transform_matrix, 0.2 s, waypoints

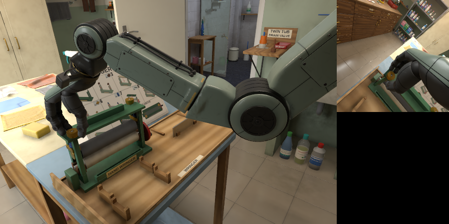R 697 -330 987, -1 -1 -100, 80 -59 0, 38, tips 19 27 148, 31 84 150, 8 85 150, -13 49 79. Base. Camera 540 223 1282, -16 -88 -45, -98 20 -4
matrix: 0.595 0.804 -0.010 0.697 0.804 -0.595 -0.007 -0.330 -0.012 -0.004 -1.000 0.987; gripper: 0.038; thumb: 0.019 0.027 0.148; index: 0.031 0.084 0.150; middle: 0.008 0.085 0.150; ring: -0.013 0.049 0.079
base: 0.000 0.000 0.000

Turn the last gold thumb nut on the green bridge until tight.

matrix: 0.317 0.948 -0.003 0.697 0.948 -0.317 -0.003 -0.330 -0.004 -0.002 -1.000 0.987; index: 0.031 0.085 0.150
